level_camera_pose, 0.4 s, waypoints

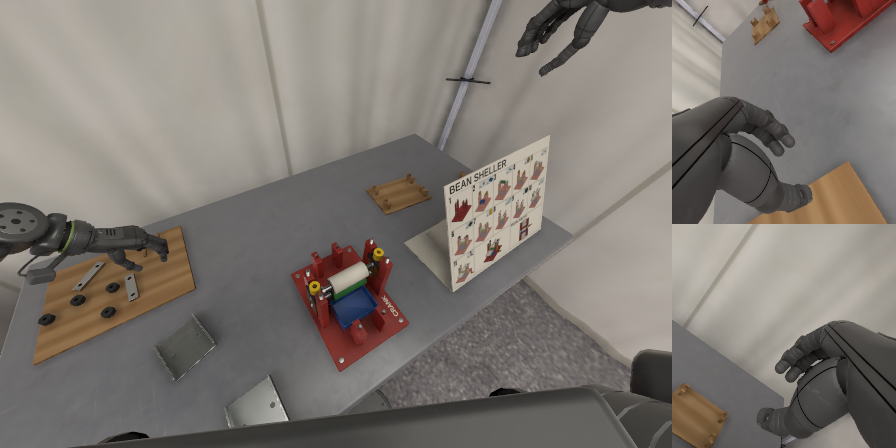R 315 109 433, -12 96 27, -41 -29 86, 35, tips 12 15 104, 18 63 105, 3 63 105, -11 64 102, -23 65 92. L -422 456 271, 1 100 0, -81 0 -59, 37, tips 13 -14 105, 20 -64 106, 6 -64 105, -9 -34 55, -18 -33 50. Base. Camera 1336, 0 77 64, 100 0 0
R579527358488596527459471586035t500500500i500500500m500500500r500500500l500500500 L394614318501600500419500441037t500500500i500500500m500500500r500500500l500500500 B500500500

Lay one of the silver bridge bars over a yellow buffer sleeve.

Rr500501500 L362629317499600500421499438037r500500499
